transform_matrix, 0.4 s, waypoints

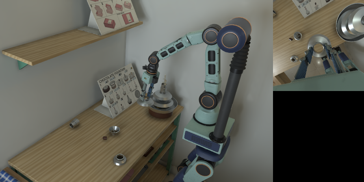R 424 35 1056, 14 -3 -99, -24 -97 -1, 48. Base. Camera -223 1291 1897, 43 -75 -50, -85 -53 6
matrix: 0.959 -0.243 0.142 0.424 -0.242 -0.970 -0.025 0.035 0.144 -0.010 -0.990 1.056; gripper: 0.048
base: 0.000 0.000 0.000

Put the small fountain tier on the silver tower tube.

matrix: 0.903 -0.410 0.128 0.422 -0.406 -0.912 -0.058 -0.069 0.141 0.000 -0.990 1.158; gripper: 0.037
